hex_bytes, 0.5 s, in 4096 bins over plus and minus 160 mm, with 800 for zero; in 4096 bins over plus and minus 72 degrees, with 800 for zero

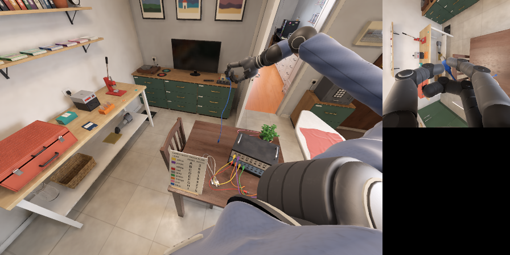R 226 344 798, -57 64 52, 63 74 -21, 0, tips 0 -15 168, 15 9 175, -15 -25 119. Base. Camera 1732, 0 69 72, 100 0 0

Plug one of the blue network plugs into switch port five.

9F98E378F7F5815815FFF80080080080080080080080080074998C81E
